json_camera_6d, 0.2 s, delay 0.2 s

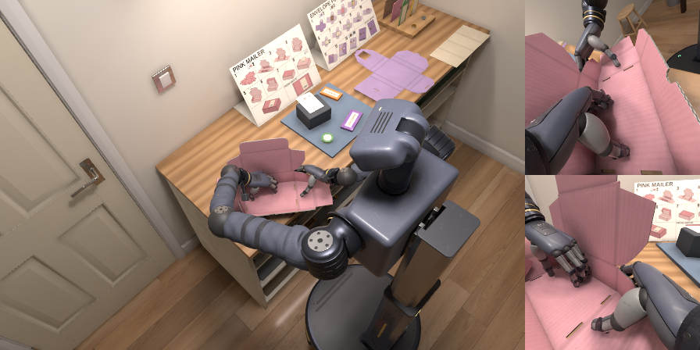R 145 37 1600, -58 58 57, -45 -81 37, 83, tips 22 -3 124, 21 96 125, 4 94 125, -13 89 122, -27 92 108. L 5 79 1595, 11 55 83, -93 35 -12, 81, tips 15 2 124, 21 -95 125, 4 -93 124, -12 -95 122, -27 -96 106. Base. Camera 2184, -11 -57 -82
{"right": {"position": [0.145, 0.037, 1.600], "rotation": [-0.680, 0.038, -0.732, -0.448, -0.812, 0.374], "gripper": 0.083, "thumb": [0.022, -0.003, 0.124], "index": [0.021, 0.096, 0.125], "middle": [0.004, 0.094, 0.125], "ring": [-0.013, 0.089, 0.122], "little": [-0.027, 0.092, 0.108]}, "left": {"position": [0.005, 0.079, 1.595], "rotation": [0.357, 0.754, -0.552, -0.928, 0.353, -0.118], "gripper": 0.081, "thumb": [0.015, 0.002, 0.124], "index": [0.021, -0.095, 0.125], "middle": [0.004, -0.093, 0.124], "ring": [-0.012, -0.095, 0.122], "little": [-0.027, -0.096, 0.106]}, "base": [0.000, 0.000, 0.000]}

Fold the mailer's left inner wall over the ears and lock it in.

{"right": {"position": [0.158, 0.033, 1.609], "rotation": [-0.682, 0.049, -0.729, -0.446, -0.818, 0.363], "gripper": 0.080, "thumb": [0.016, -0.001, 0.124], "index": [0.021, 0.094, 0.126], "middle": [0.004, 0.094, 0.125], "ring": [-0.013, 0.089, 0.122], "little": [-0.027, 0.091, 0.108]}, "left": {"position": [0.019, 0.092, 1.595], "rotation": [0.466, 0.700, -0.541, -0.878, 0.439, -0.190], "gripper": 0.080, "thumb": [0.015, 0.000, 0.124], "index": [0.022, -0.094, 0.125], "middle": [0.003, -0.096, 0.126], "ring": [-0.012, -0.096, 0.122], "little": [-0.029, -0.094, 0.107]}, "base": [0.000, 0.000, 0.000]}
